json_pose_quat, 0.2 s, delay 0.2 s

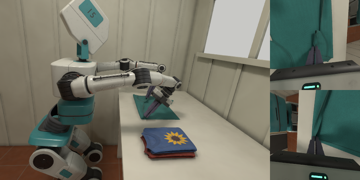R 457 -107 26, -56 5 -83, 82 -6 -56, 4. L 552 206 32, -34 2 -94, -94 7 34, 5. Base. Camera 187 -900 434, 21 93 -29, 98 -20 9
{"right": {"position": [0.457, -0.107, 0.026], "rotation": [0.217, -0.700, -0.651, 0.199], "gripper": 0.004}, "left": {"position": [0.552, 0.206, 0.032], "rotation": [0.116, 0.671, -0.721, -0.125], "gripper": 0.005}, "base": [0.000, 0.000, 0.000]}

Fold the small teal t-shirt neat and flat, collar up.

{"right": {"position": [0.458, -0.107, 0.024], "rotation": [0.219, -0.699, -0.649, 0.206], "gripper": 0.000}, "left": {"position": [0.558, 0.206, 0.026], "rotation": [0.117, 0.671, -0.721, -0.126], "gripper": 0.007}}
